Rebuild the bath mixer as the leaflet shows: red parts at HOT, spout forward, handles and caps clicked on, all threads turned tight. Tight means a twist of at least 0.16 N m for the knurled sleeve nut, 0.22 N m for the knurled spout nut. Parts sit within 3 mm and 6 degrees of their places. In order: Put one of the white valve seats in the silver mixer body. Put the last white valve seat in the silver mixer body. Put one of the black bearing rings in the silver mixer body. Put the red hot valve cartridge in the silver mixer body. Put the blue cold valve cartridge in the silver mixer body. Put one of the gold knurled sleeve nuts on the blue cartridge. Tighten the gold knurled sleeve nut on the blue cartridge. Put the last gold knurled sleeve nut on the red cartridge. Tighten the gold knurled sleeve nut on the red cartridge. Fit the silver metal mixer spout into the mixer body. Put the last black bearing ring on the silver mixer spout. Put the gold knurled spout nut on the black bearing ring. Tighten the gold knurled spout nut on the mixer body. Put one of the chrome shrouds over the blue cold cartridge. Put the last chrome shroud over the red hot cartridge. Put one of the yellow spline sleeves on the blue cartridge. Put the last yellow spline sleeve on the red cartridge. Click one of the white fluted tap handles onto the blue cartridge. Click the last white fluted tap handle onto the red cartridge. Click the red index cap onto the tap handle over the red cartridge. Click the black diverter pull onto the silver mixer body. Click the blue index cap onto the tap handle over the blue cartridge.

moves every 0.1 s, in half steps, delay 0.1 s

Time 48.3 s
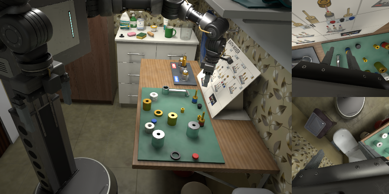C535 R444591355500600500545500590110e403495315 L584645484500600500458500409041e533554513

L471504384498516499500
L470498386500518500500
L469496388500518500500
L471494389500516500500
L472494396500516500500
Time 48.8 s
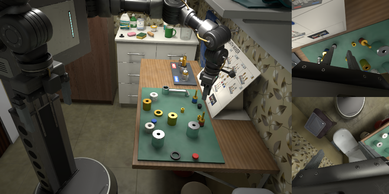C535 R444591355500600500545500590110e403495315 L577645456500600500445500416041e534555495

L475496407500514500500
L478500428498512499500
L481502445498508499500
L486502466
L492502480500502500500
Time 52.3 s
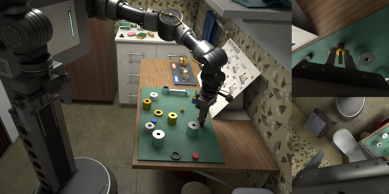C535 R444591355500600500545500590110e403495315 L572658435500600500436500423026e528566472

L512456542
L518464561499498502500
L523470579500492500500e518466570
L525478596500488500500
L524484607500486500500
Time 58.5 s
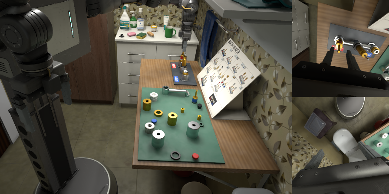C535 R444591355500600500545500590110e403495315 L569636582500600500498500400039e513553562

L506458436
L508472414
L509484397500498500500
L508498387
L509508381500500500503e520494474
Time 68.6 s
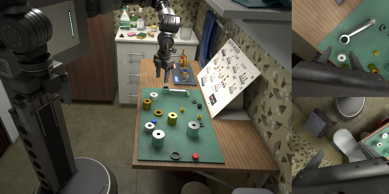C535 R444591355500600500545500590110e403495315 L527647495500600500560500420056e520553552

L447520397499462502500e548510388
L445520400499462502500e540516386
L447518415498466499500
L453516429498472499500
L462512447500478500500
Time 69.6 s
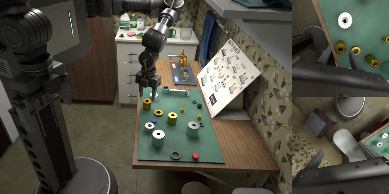C535 R444591355500600500545500590110e403495315 L509653464500600500587500452056e533559512

L500500500
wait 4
L500514500
L500530500
L500542500
L500542500
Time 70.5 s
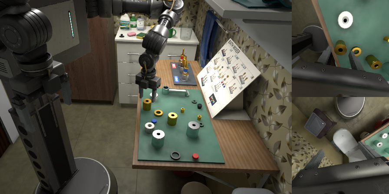C535 R444591355500600500545500590110e403495315 L509656463500600500587500452056e533561512

L500534500
L500522500
L500510500
hold
hold
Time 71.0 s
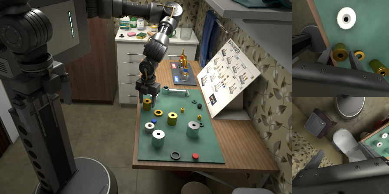C535 R444591355500600500545500590110e403495315 L509663463500600500587500452056e533567512

L500500500500500500476
hold
hold
hold
hold
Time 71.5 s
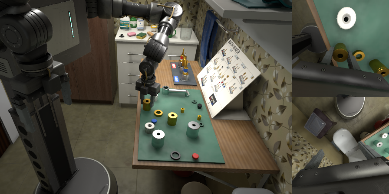C535 R444591355500600500545500590110e403495315 L509663463500600500587500452042e533567512

hold
L499496502
L501480503
L504462506
L514448521500496500500
L524442541500490500500e496448556
L538444566500480500500e487448588
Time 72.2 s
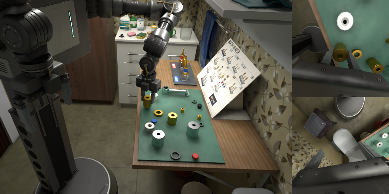C535 R444591355500600500545500590110e403495315 L510657465500600500588500452042e533563515

L549450585500470500500e476456609
L555458595500464500500e464468619
L556462598500462500500e457472620
L556464598500462500500e451474610
L558462599500462500500
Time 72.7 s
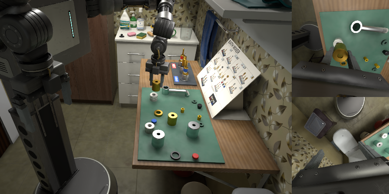C535 R444591355500600500545500590110e403495315 L521645485500600500597500475042e526553540

L559460597500462500500
L558460594500462500500e450474573
L560460593503462499500e456476561
L565460589501462498500e460484547
L568460586501464498500e468492537
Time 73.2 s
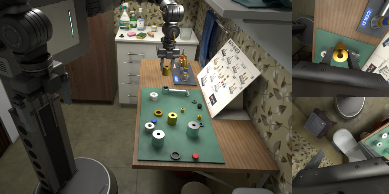C535 R444591355500600500545500590110e403495315 L536636509500600500600500508042e513547561

L572462584500464500500e477482524
L578468580502464501500e493480505
L585476572503464499500e508488488
L581482561503466499500e517492480
L574490549501472498500e523494473
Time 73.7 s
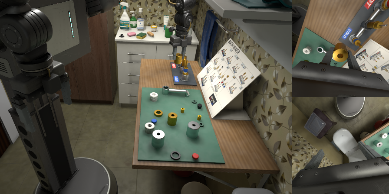C535 R444591355500600500545500590110e403495315 L554628530499600499592501538042e509544566

L558496536501478498500e519494476
L543498526501484498500
L526498515501490498500
L514498507
hold
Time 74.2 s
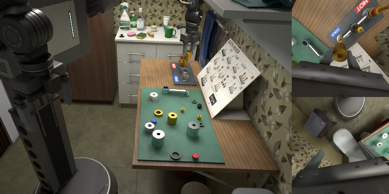C535 R444591355500600500545500590110e403495315 L567627539500600499584500554042e513543561

hold
hold
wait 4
L498510499
L498524499
L498542499
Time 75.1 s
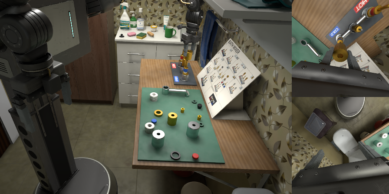C535 R444591355500600500545500590110e403495315 L568628539500600500584500554042e513543561

L500552500
L500562500
L500566500
L498560499
L498550499
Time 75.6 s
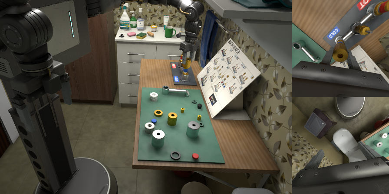C535 R444591355500600500545500590110e403495315 L568641539500600500584500554042e515549559

L500534500
L499522502
L498510499
hold
hold
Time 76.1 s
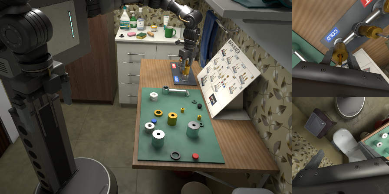C535 R444591355500600500545500590110e403495315 L568650539500600500584500554042e516553558

L500500500500544500500
L500500500500588500500
L500500500500614500500
L498500499500616500500e500502500
L498500499501616498500
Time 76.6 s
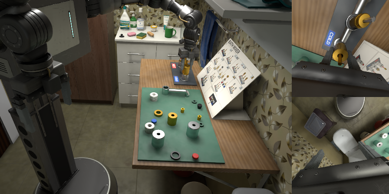C535 R444591355500600500545500590110e403495315 L568650539500600500600500510042e516552557

L498500499501618498500
L498500499501618498500
L498500499501616498500e499500502
L498500499500618500500
L498500499500618500500e501502503
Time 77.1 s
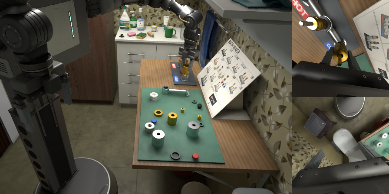C535 R444591355500600500545500590110e403495315 L568650539500600500563500422042e517552557

L497500501500618500500e498508504
L497500501500616500500
L497500501500616500500
L497500501500616500500e501500503
L497500501500616500500
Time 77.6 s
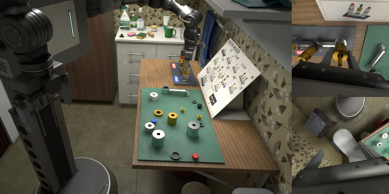C535 R444591355500600500545500590110e403495315 L568650539500600500468500405042e517553557

L497500501500618500500e499502502
L497500501500618500500
L497500501500616500500
L499500502500616500500
L499502502500610500510
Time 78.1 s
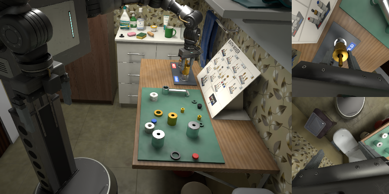C535 R444591355500600500545500590110e403495315 L568650539500600500403500476042e517552557

L499502502500574500500
hold
hold
L500498500500494500500
L501498498500456500500
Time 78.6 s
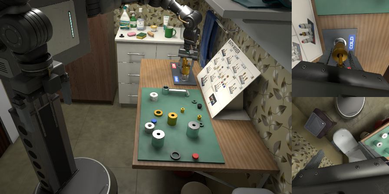C535 R444591355500600500545500590110e403495315 L568651539500600500404500528052e517551556

L500498500500414500500
L500500500500388500500
L500500500500384500500
L498500499500382500500
L500500500500384500500
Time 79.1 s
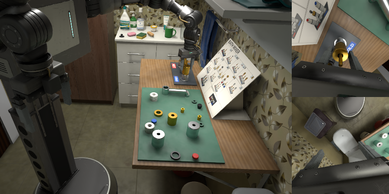C535 R444591355500600500545500590110e403495315 L568651539500600500408500461052e517554557

L499500502500384500500
L500500500500382500500e499506502
L500500500500382500500
L501500498500382500500
L500500500500384500500
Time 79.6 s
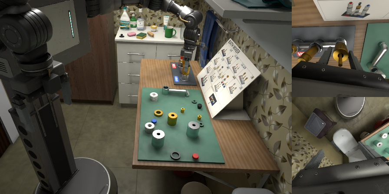C535 R444591355500600500545500590110e403495315 L568651539500600500483500401052e516556558

L498500499500384500500
L500500500500382500500
L498500499500384500500
L499500502500384500500e499502502
L500498500500382500500
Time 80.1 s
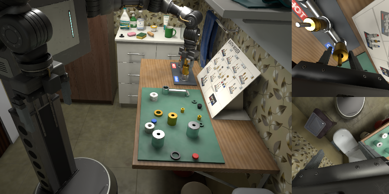C535 R444591355500600500545500590110e403495315 L568651539500600500573500432052e515559559

L500498500500382500500
L500500500500384500500
L499500502500384500500
L500500500500382500500
L498500499499382502500
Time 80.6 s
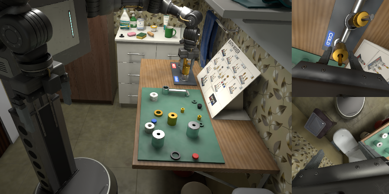C535 R444591355500600500545500590110e403495315 L568651539501600500597499525052e515561559

L498500499499384502500e501500498
L500500500500384500500
L500498500500382500500e503496499
L500500500500384500500e501492498
L500500500500384500500
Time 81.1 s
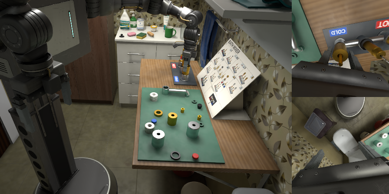C535 R444591355500600500545500590110e403495315 L568651539500600500531500595052e515562559

L498500499500384500500
L498500499500390500500
L500500500500426500500
hold
hold
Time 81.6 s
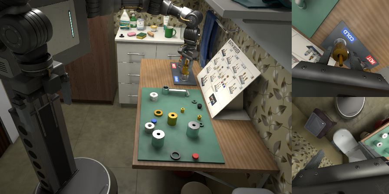C535 R444591355500600500545500590110e403495315 L568651539500600500445500584052e515563559

hold
L500498500500500500480
hold
hold
hold
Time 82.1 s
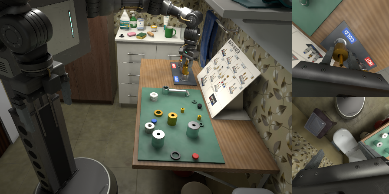C535 R444591355500600500545500590110e403495315 L568651539500600500443500582042e515563559

L499500502500508500500
L499500502500544500500
L500500500500584500500e503488499
L500500500500608500500
L500500500500614500500
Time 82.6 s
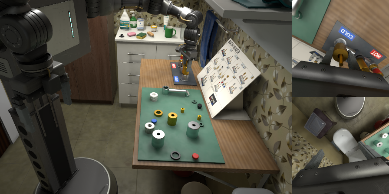C535 R444591355500600500545500590110e403495315 L568651539500600500476500597042e515562559

L500500500500616500500
L500500500500614500500
L500500500500614500500
L500500500500614500500e504486497
L500500500500614500500
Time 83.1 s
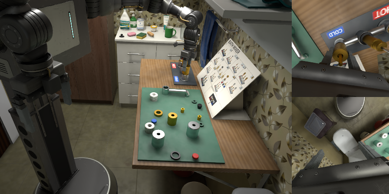C535 R444591355500600500545500590110e403495315 L568651539500600500567500574042e515560559

L500500500500614500500
L500500500500616500500
L498500499500614500500
L498500499500614500500
L498500499500614500500e499486497
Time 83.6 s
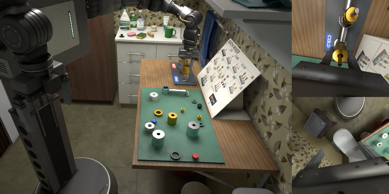C535 R444591355500600500545500590110e403495315 L568651539500600500599500485042e516558559

L498500499500614500500
L498500499500616500500
L498500499500616500500
L498500499500616500500
L497500501500616500500e504484497
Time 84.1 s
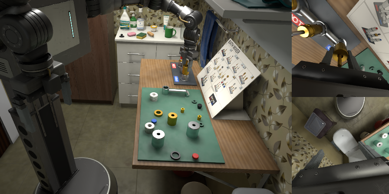C535 R444591355500600500545500590110e403495315 L568651539500600500543500410042e516555558

L497500501500616500500
L497500501500614500500e501492498
L497500501500614500500
L497500501500614500500e499504502
L497500501500614500500
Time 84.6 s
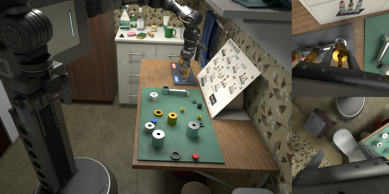C535 R444591355500600500545500590110e403495315 L568651539500600500449500414042e517553557

L497500501500616500500
L497500501500614500500e500500500
L497500501500614500500
L499500502500608500510
L499500502500572500500
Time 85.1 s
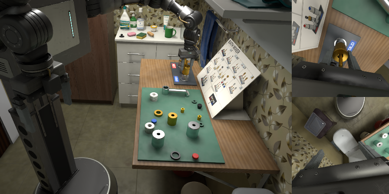C535 R444591355500600500545500590110e403495315 L568651539500600500400500494042e517553557

L499500502500532500500
hold
L500500500500492500500
L501498498500454500500
L500498500500414500500
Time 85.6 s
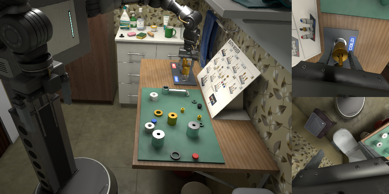C535 R444591355500600500545500590110e403495315 L568651539500600500401500512052e517552557

L500500500500390500500
L497500501500384500500
L500500500500382500500
L500500500500382500500
L500500500500384500500
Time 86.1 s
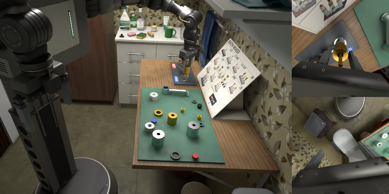C535 R444591355500600500545500590110e403495315 L568651539500600500431500428052e516555558

L500500500500382500500
L501500498500382500500
L500500500500384500500e502504501
L500500500500384500500
L500498500500382500500
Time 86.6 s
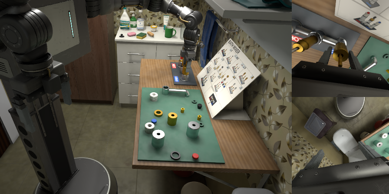C535 R444591355500600500545500590110e403495315 L568651539500600500523500403052e515558559

L498500499500382500500
L500500500500382500500
L500500500500384500500
L500500500500384500500
L500500500500384500500
